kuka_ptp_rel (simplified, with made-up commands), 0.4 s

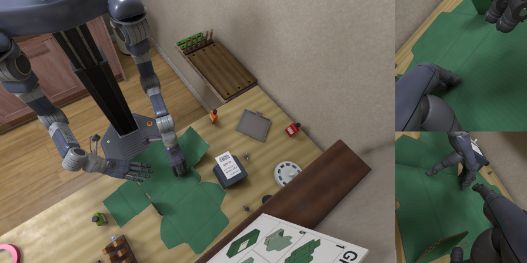R joints 26 10 -38 97 41 -70 -47, 451 -38 57, 11 17 -98, 52 83 20, 96, tips 17 21 106, 27 143 96, 4 153 102, -18 145 98, -38 123 85. L joints 15 9 -23 93 2 -62 2, 507 149 13, 3 0 -100, -99 13 -3, 96, tips 14 14 122, 21 -100 126, 4 -108 123, -12 -104 122, -28 -102 104. Torso joints 658. Base. Camera 755 64 953, -34 27 -90, 49 87 7

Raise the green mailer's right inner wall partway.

R: PTP_REL {A1 3.95, A2 2.74, A3 0.83, A4 0.36, A5 -13.19, A6 -1.01, A7 18.71}
L: GRIP(88.1)
L: SET_thumb({thumb_x -0.2, thumb_y 2.6, thumb_z -0.7})
L: SET_index({index_x 0.1, index_y -1.0, index_z 0.0})
